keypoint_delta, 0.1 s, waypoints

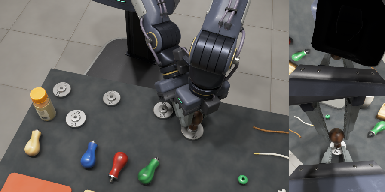R 119 695 404, 33 64 -70, -91 0 -42, 30. L 124 645 385, 0 100 0, 89 0 46, 34. Camera 721, 0 82 57, 100 0 0

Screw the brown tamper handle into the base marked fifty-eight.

R499508501498504502498504502 L501501500492500478506500521
